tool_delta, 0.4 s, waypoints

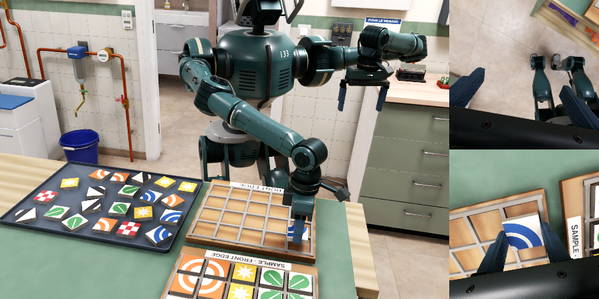R 194 581 709, 0 100 0, -21 0 -98, 47. L 429 396 1079, 0 100 0, -100 0 -5, 110. Base. Camera 640, 1 46 89, 100 -3 0

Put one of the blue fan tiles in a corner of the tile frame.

R503502500499500498491 L500501500 B500500500
